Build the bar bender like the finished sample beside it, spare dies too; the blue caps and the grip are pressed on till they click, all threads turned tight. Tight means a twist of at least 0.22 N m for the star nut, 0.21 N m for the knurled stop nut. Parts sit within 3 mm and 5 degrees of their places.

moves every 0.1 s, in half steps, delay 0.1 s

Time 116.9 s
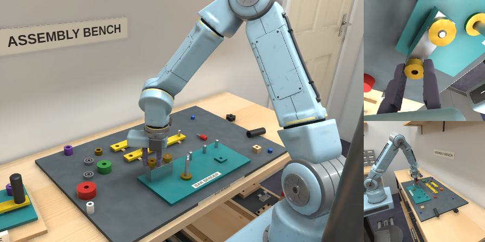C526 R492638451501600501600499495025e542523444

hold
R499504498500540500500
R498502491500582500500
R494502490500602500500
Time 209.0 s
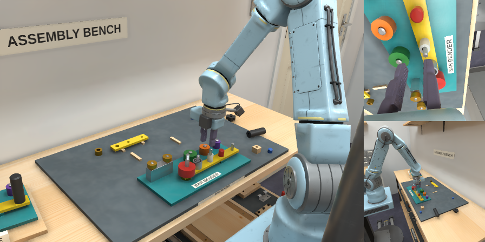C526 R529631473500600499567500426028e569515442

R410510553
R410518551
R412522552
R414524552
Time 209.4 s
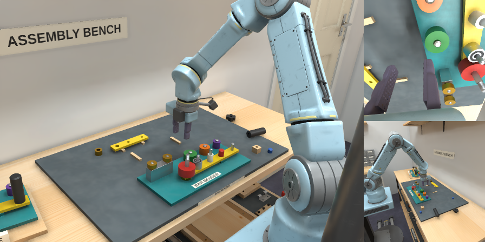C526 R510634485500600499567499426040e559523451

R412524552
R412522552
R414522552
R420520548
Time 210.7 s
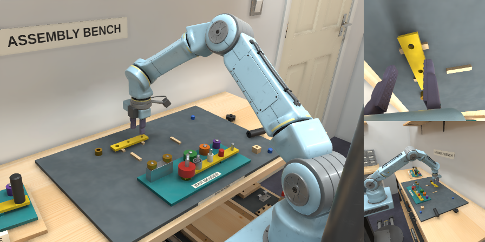C526 R476643505501600500567500426040e534549466

R477518476500496502500
R475532475
R483540485
R491534494
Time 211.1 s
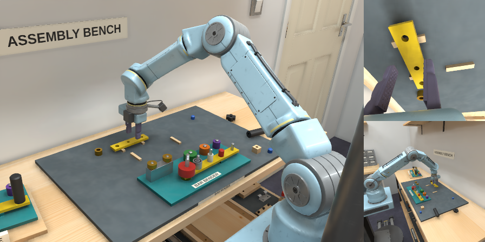C526 R472647501500600500568500427040e532551466

R497520497500500500478
R498508501
R497502503
hold
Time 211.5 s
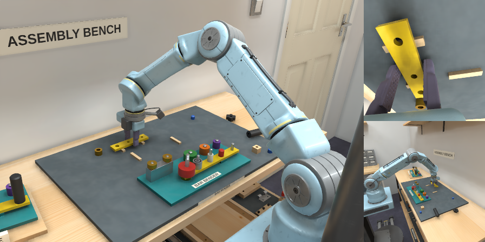C526 R471652501500600500568500427031e530554467

hold
hold
hold
R510482494
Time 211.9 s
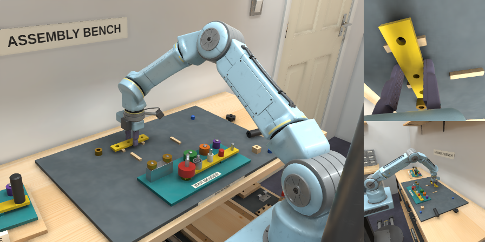C526 R471652501500600500568500427029e529554467

R524464488
R550452474e549442486
R574454459
R588458454
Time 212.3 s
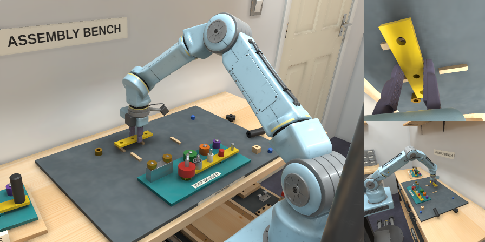C526 R476646498500600500568500427029e535547465

R591462451
R591466451
R591466451
R591466449
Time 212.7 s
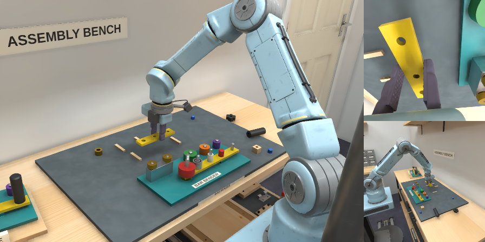C526 R496638488499600500568500427029e549531458

R591468451
R586468454
R576470460
R557478471
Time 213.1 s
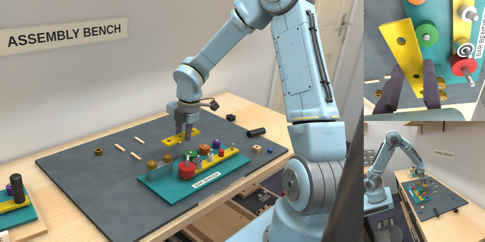C526 R515631477499600500568500427029e562519446

R536486480
R517492490
R507496496
R504498499
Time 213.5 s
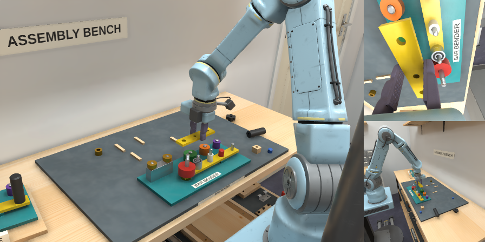C526 R524627472499600500568500427029e567515440

hold
hold
hold
R504498478500498500500
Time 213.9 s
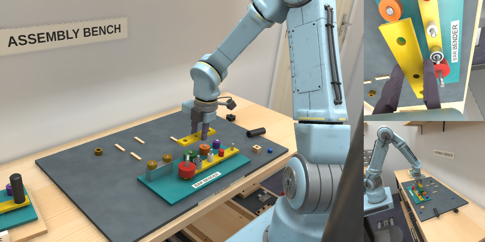C526 R524627472500600499568500427029e568514440

R509500457
R510502453
R509508465
R505516481
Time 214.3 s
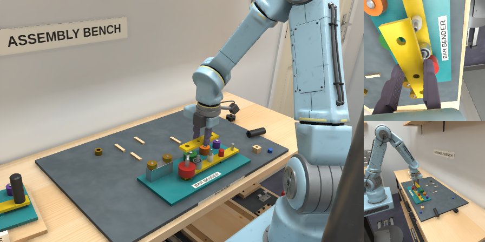C526 R526628464499600500569500428029e567512436

R502520492
R500528500
R500534502
R500532500
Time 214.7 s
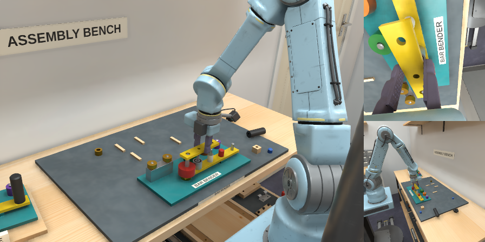C526 R526633462500600499569500427029e566514438

R500528500
R500524502
R500520502
hold
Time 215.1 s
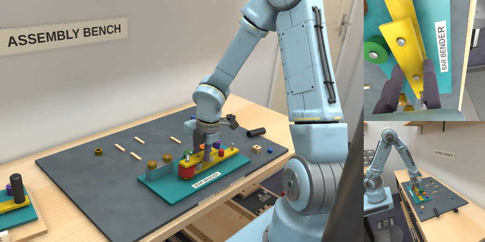C526 R526639462500600499569500428029e562517442

R500502502
hold
hold
R500500502500500500510
R500500502500500500507
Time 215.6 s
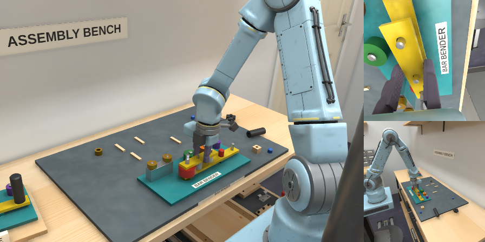C526 R526640462500600499569500428029e561517443

R500500502
hold
hold
R500500500
R500486500
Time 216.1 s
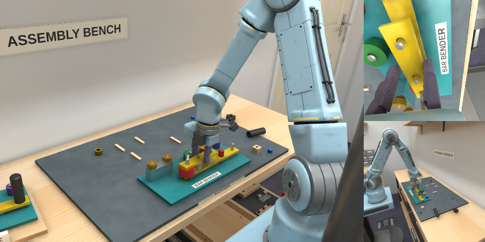C526 R526640462500600499569500428037e561517443

R498462500
R476448506502498500497
R440448516500496500500
R411468525500492500500
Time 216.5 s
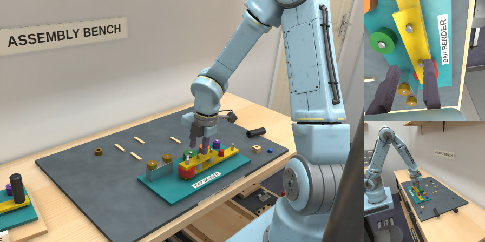C526 R523632463499600500570500428034e564515439

R398494528500490500500
R396514529500490500500
R393522530500490500500
R393522530500490500500
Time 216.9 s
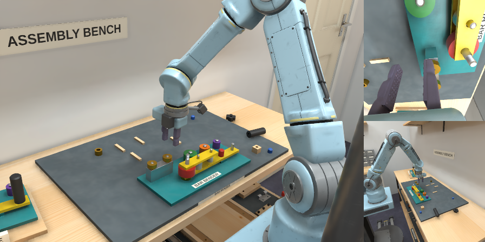C526 R501632470500600500574500433033e554520445

R393522530500490500500
R395522531500492500500
R393522530502492500500
R394520529501490502500
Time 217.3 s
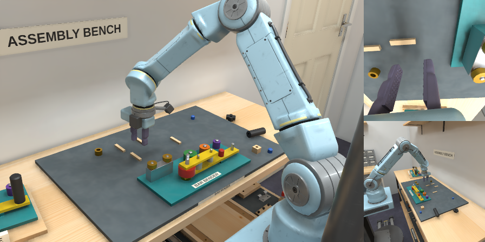C526 R478637477501600499579499438034e539532454

R396520529501490502500
R399520530500492500500
R409520526500492500500
R431514520500494502500
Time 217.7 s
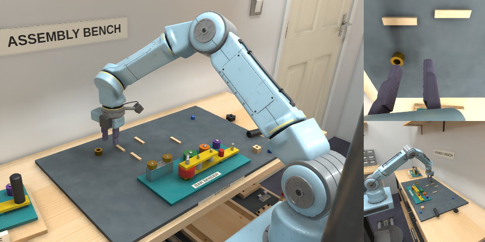C526 R455641483501600500583499444034e523547458

R460508512501496502500
R480502507502498500500
hold
hold
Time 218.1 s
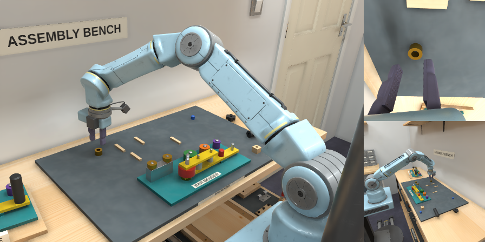C526 R447643485500600500584500446034e516556458

R502500500
hold
R500508500
R500524502
R498538501
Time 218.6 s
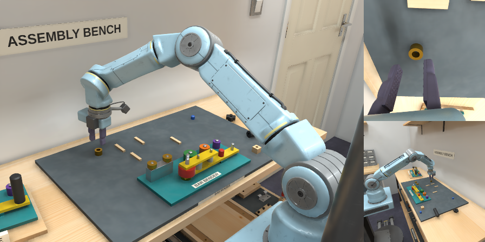C526 R447643485500600500584500446034e515556458

R500542500e497526514
R500536500
R501524502
R498512500500500500479
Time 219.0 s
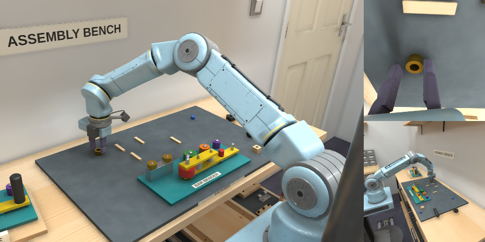C526 R447651485500600500584500446034e514561460

R496502501
hold
hold
hold
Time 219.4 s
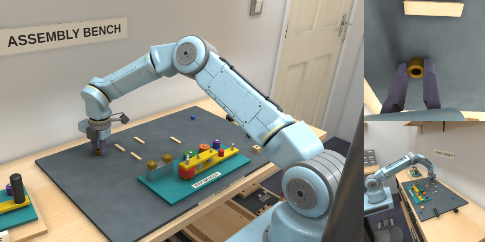C526 R446653486500600500584500446022e514562460

hold
hold
R512482495
R526464488
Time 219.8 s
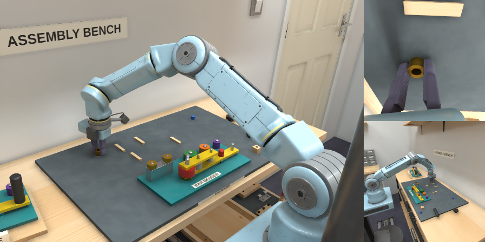C526 R446653486500600500584500446021e514562460

R552454476500506502500
R577460466500510500500
R591462457500512500500
R594466454500512500500
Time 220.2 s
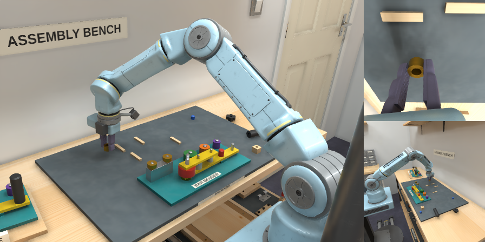C526 R457645481499600500582501443021e522549459

R594468456499512498500
R593470458499510498500
R595468458500510500500
R596468456500512500500
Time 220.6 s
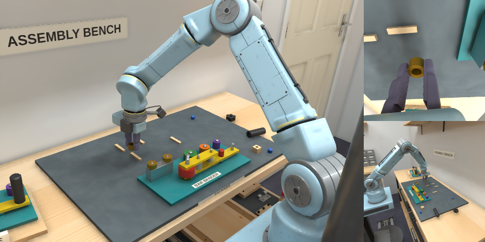C526 R477637471500600500577500436021e536533452

R594468454500512500500
R591470457499510498500
R588472461499510498500
R580474463500510500500
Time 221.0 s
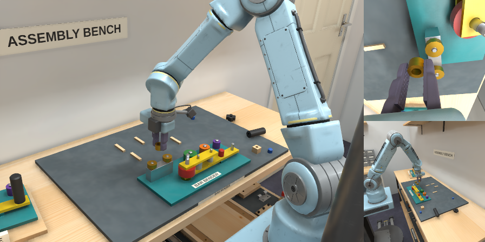C526 R497631461500600500572501430021e550519442

R557480471500506500500
R537486483
R518494492498502500500
R509498496
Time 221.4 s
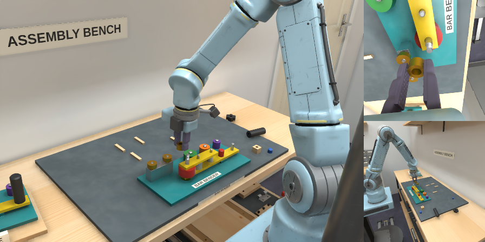C526 R511626455500600500568501427021e559512433

hold
hold
hold
R512504495
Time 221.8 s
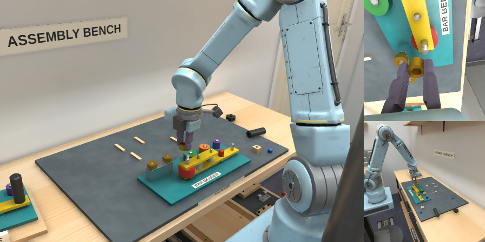C526 R512626455500600500567500426021e560512432

R523508491
R518516494
R506522500
R500526500
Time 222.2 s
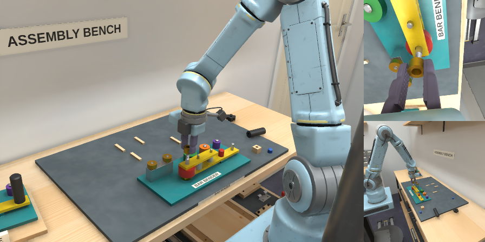C526 R515628454500600500567500426021e560512432

R500528498
R500528500
R498526500
R500522500
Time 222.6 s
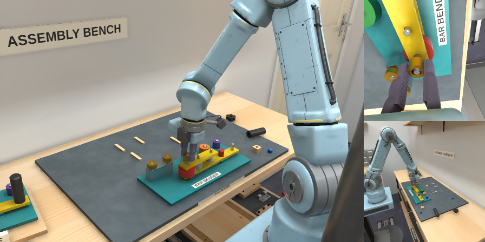C526 R515634453500600499568500426021e557514436

R500518500
hold
R500502500
hold
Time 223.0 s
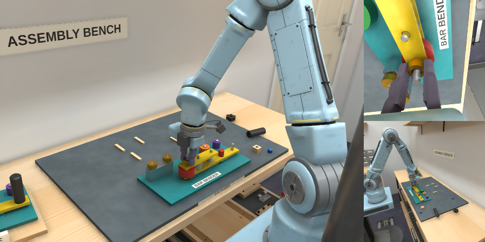C526 R515637453500600500567500426021e555516438

hold
R500502500500500500510
R500502500500500500509
hold
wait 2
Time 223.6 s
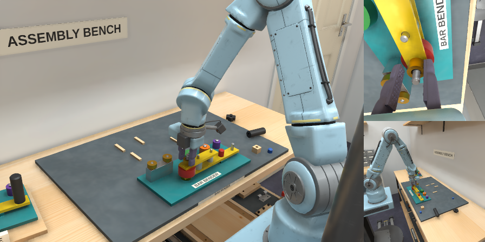C526 R515637453500600500567500426030e554516438

R500500500
R500488498
R500468498
R504452507
R511444521
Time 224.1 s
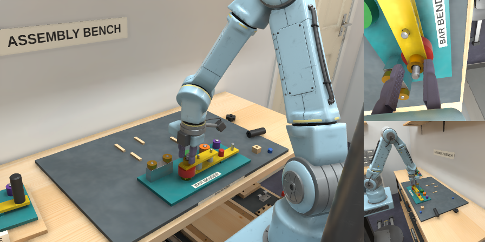C526 R515634453500600500567500426030e557514436

R521454547500504500518e543488492
R533480572500508500500
R540502595500512500500
R542514595500512500500
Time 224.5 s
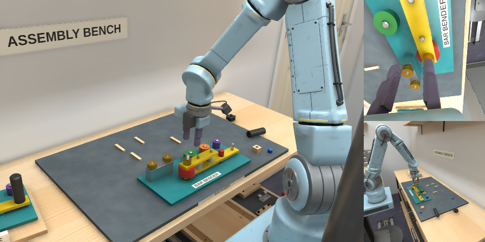C526 R520625463500600500565500424040e565512435

R543518598500510500500
R544520596500510500500
R544520596500510500500
R542520593500510500500
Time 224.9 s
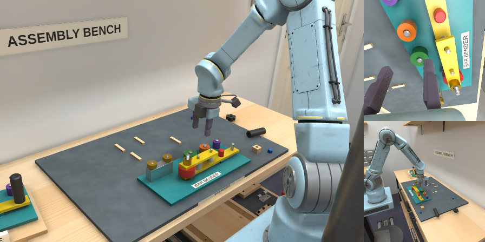C526 R529629484499600500559500419048e570518446

R542520595502510500500
R542520595502510499500
R542518595500510498500
R542518595500510500500
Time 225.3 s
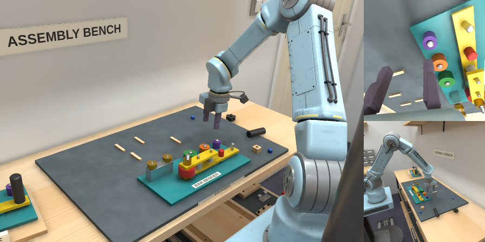C526 R538633504500600500553500415048e575526457

R543520598500510500500
R542520593502510500500
R540518593502510500500
R542518595500510500500
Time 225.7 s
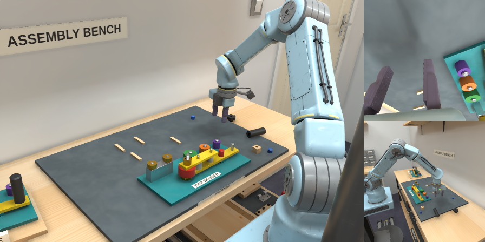C526 R547638525500600500546500411048e579537468

R542520595500510500500
R542520595502510500500
R539518588502508500500
R534516579500508500500
